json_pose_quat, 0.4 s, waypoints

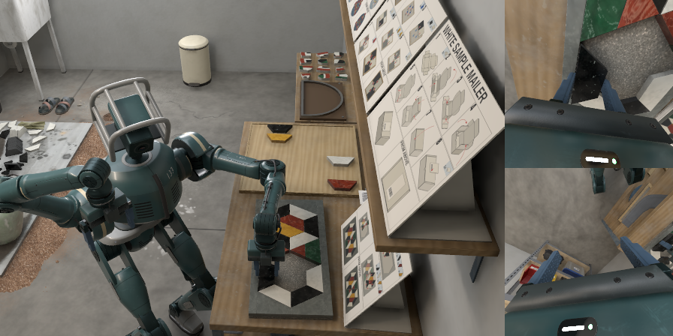R 320 -266 1161, 0 0 -100, 0 100 0, 110. L 538 99 888, 0 1 -100, 73 68 1, 48. Base. Camera 1299 -648 2130, -58 53 -61, 69 72 -3
{"right": {"position": [0.320, -0.266, 1.161], "rotation": [0.000, 0.000, -1.000, 0.000], "gripper": 0.110}, "left": {"position": [0.538, 0.099, 0.888], "rotation": [0.002, -0.397, -0.918, -0.005], "gripper": 0.048}, "base": [0.000, 0.000, 0.000]}

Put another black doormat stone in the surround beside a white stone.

{"left": {"position": [0.538, 0.098, 0.881], "gripper": 0.039}}
